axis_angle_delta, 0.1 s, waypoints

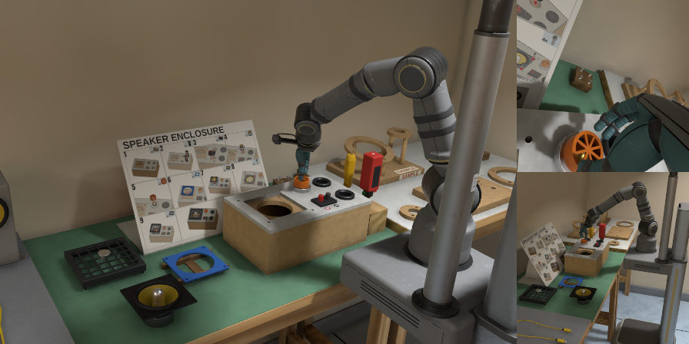R 479 63 173, 0 0 -100, 71 -71 0, 36, tips 13 16 104, 20 64 105, 5 65 105. Base. Camera -555 937 729, 76 -53 -38, -56 -83 5

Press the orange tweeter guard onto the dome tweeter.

position: 0.0 0.0 -0.2; rotation: 0.15 0.95 -0.26 0.4; gripper: 3.0; thumb: -0.1 0.2 0.0; index: 0.0 -0.5 0.0; middle: 0.0 -0.4 0.0
base: 0.0 -0.1 0.0
